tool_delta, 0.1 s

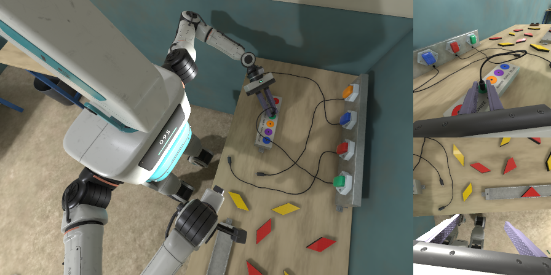R -47 623 -26, 0 100 0, -49 0 -87, 128. L 238 804 408, 43 49 -76, -87 0 -49, 22. Base. Camera 861, -8 94 34, 100 8 0

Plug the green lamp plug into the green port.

R500500500 L501500498500500500506
